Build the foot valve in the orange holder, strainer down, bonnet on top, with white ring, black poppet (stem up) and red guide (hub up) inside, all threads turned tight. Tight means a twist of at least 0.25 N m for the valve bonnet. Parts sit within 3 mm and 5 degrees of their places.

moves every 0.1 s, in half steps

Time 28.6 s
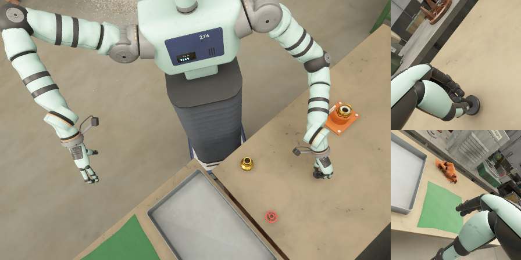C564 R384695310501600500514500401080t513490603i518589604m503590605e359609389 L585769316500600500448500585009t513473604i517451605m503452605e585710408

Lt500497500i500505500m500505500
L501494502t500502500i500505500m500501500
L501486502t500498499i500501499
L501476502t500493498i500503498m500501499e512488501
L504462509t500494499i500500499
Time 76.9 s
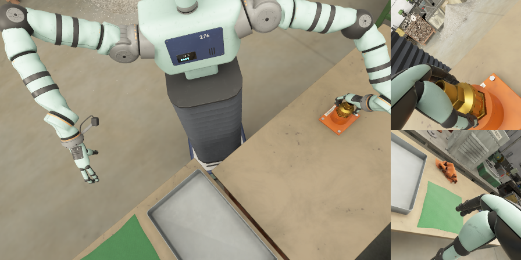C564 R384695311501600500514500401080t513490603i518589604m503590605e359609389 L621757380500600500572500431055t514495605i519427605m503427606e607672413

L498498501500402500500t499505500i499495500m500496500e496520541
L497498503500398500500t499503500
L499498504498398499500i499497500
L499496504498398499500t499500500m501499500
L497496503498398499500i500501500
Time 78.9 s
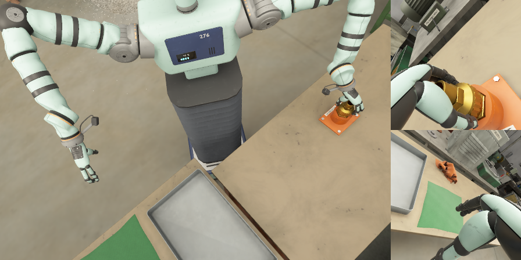C564 R384695311501600500514500401080t513490603i518589604m503590605e359608389 L621757380500600500424500564056t513496605i518427605m504427606e607651435

Lt500496500i499500500m500504500
Lt500496500m500500499
Lt500490500i500507500m500503499
L498496501500506500500t501474496i500519498m500509498
L498496501500528500500t503460489i500529494m500516497
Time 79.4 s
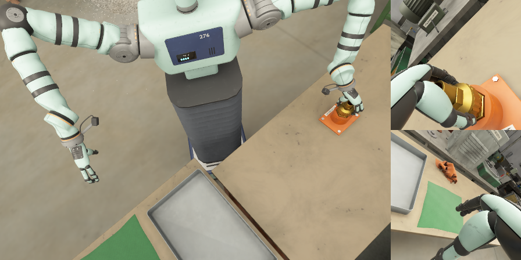C564 R385695311501600500514500401080t513490603i518589604m503590605e359608389 L621757380500600500427500568050t513491605i518429605m504429605e607651435

L498496499498552499500t503459487i499530493m500516496
L498496499498574499500t504458486i499530492m500518496
L495498496500588500500e492524550
L494498498502594501500i500529493
L501496504500594500500t507458487i500525494m501514497
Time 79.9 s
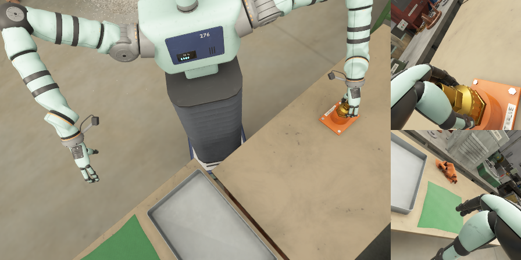C564 R385695311500600500514500401080t513490603i518589604m503590605e359608389 L620757380500600501495499600049t510493604i518432605m503432605e606656445

L502496507501594498500t508463491i500520496m501511498
L501496504500594500500t505469493i499518497m501509498
L498498501499596502500t502474496i500517498
L498498501499596502500t501477496i500515498m500509498
L498496501500596500500t501478497m500508499
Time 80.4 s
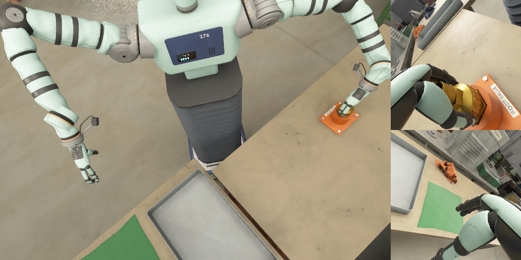C564 R385695311500600500514500401080t513490603i518589604m503590605e359608389 L621757381500600500576500565050t513493604i518430605m503430605e604672444

L499496502500592500500
L500496500502578501500t502470494i500519497m501510498
L498496499502564501500t503463490i500524495m501513497
L498496499500550500500t503459488i499527494m501515497
L498496499500542500500t503457487i499527494
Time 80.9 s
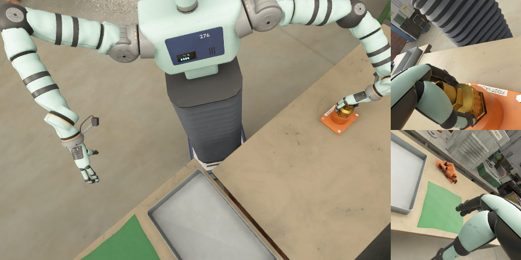C564 R385695311500600500514500401080t513490603i518589604m503590605e359608389 L621757381500600500600500507049t513492604i518431605m504431605e606675428

L498496501501540498500t503458487
L498496499501538498500t503460488i500526494m500514497
L498496499502538501500t502463490i499523495m500513497
L498496499500538500500t501467492i499521496m500511497
L498496499501538498500t501470494i499519497m500510498
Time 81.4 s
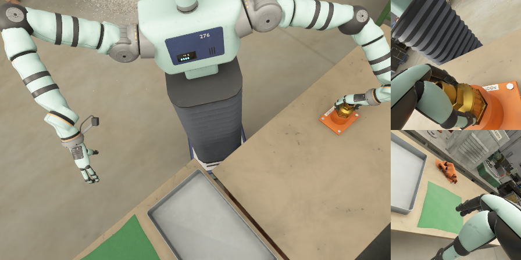C564 R385695311500600500514500401080t513490603i518589604m503590605e359608389 L621757381500600500595500470049t514493605i517431605m503431605e606675420

L498496499501538498500t500473495i500517498m500509499
L498496499500540500500t499474496i500516498
L498496501500540500500t497475496m501508499
L498496501500538500500t496474495
L500498500500540500500t496469493i501520497m501509498
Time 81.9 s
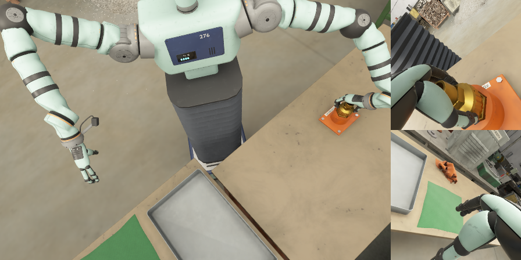C564 R385695310500600500514500401080t513490603i518589604m503590605e359608389 L621757381500600500579500438049t517493604i517430605m503432605e606674415

L499496502500540500500t496464491i501523495m501511497
L499496502501538498500t495461489i501527494m501513497
L499496502501528498500t493460488
L498496499500518500500t491462489i499524495
L496496499500514500500t489465491i499522496m503511498
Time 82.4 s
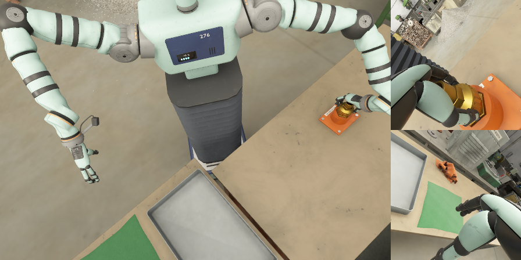C564 R385695311500600500514500401080t513490603i518589604m503590605e359608389 L622757381500600501562501422046t520491604i518432605m501432605e606672412

L496496501498512499500t487470493i499519497m503511498
L496496499498512499500t485474494i500516498m503509498
L498496499500498500500t484476495i500515498m503509498
Lt483476494
hold
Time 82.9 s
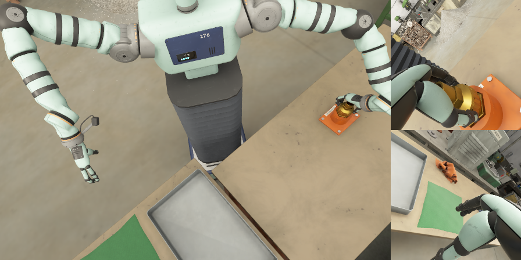C564 R385695311500600500514500401080t513490603i518589604m503590605e359608389 L622757381500600501561501421047t518491604i518431605m502430605e606672412

hold
L494496498
L498496501500500500500t485474494i500516498m503512498
hold
L496496499
hold
Lt491481497i499511499m501508499
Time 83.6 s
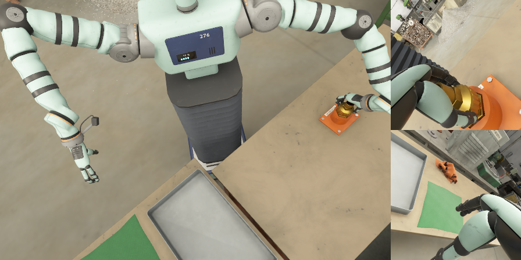C564 R385695311500600500514500401080t513490603i518589604m503590605e359608389 L622757381500600501563501422047t516491605i519432605m503430606e606672412

L494496498500506500500t497495500i500503500m500503500
L492496498t500501500i500499500m500499500
Lt499501500i500499500
L494494498498504499500t498501500i500498500m500498500
L496480499t498502500i500498500m500497500
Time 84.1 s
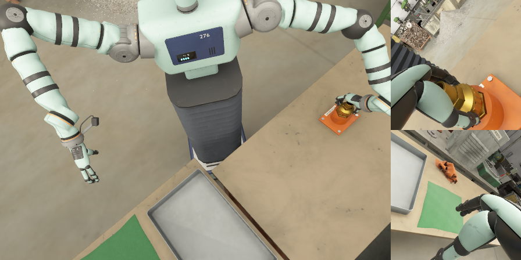C564 R385695311500600500514500401080t513490603i518589604m503590605e359608389 L622756381500600500560500420053t518495605i519429606m503428606e607672412

L498464501500498500500t497505500i500494500m500494500
L498444501500486500500t496510499i499489499m500490499
L497428503500474500500t497507500i499491500m500493500
L492412506500470500500i499495500m500497500
L480404513500470500500t499500500
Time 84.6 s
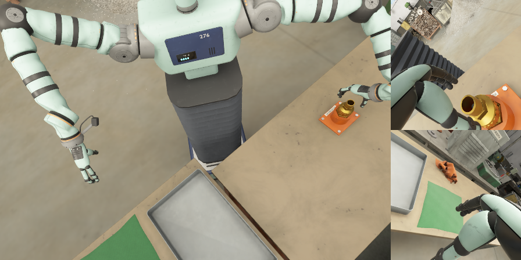C564 R385695310500600500514500401080t513490603i518589604m503590605e359608389 L621741381501600500572500431071t514503604i518419605m503419606e609660418

L453416524499468502500
L432436532499468502500i500501500
L427456535499470502500
L435474531499470502500
L451488523501476502500
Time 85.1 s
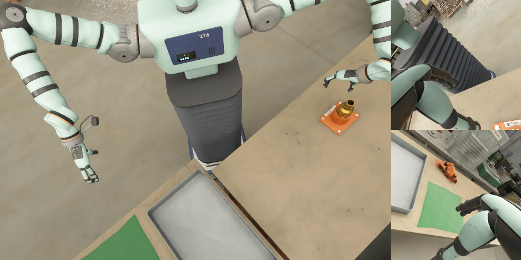C564 R384695311501600500514500401080t513490603i518589604m503590605e359608389 L604726389502600500590499456070t513502604i518420606m503419606e606637428

L468494516501482502500
L485498508499490502500
hold
hold
hold
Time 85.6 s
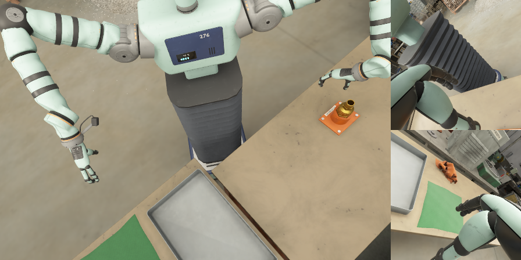C564 R385695311500600500514500401080t513490603i518589604m503590605e359608389 L601726390501600500592500461070t513502604i518420606m503419606e605633428

hold
hold
hold
hold
hold
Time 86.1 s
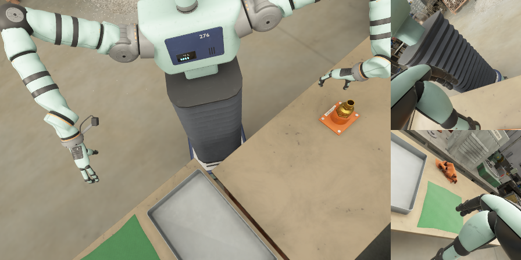C564 R384695311501600500514500401080t513490603i518589604m503590605e359608389 L601726390500600500592500461070t513502604i518420606m503419606e605633428

hold
hold
hold
hold
hold
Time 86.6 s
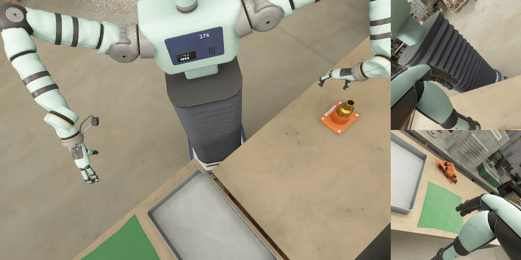C564 R384695311501600500514500401080t513490603i518589604m503590605e359608389 L601726390500600500592500461070t513502604i518420606m503419606e605633428

done
